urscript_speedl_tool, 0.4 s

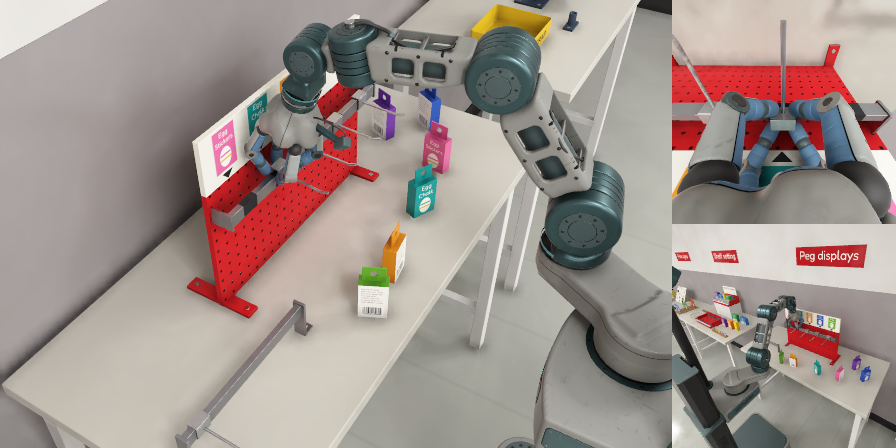R -104 825 1059, -25 96 15, -94 -21 -26, 26, tips 0 -22 155, 22 0 156, 0 22 155, -22 0 156. Base. Camera 1073, 0 67 74, 100 0 0

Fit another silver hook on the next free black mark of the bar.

speedl(in_tool([0.006, -0.006, 0.026, 0.03, 0.02, 0.00]), a=5)
rq_move(238)
set_thumb([0.000, 0.005, -0.005])
set_index([0.000, 0.000, 0.000])
set_middle([0.000, 0.000, 0.000])
set_ring([0.000, 0.000, 0.000])
set_base([0.000, 0.000, 0.000])
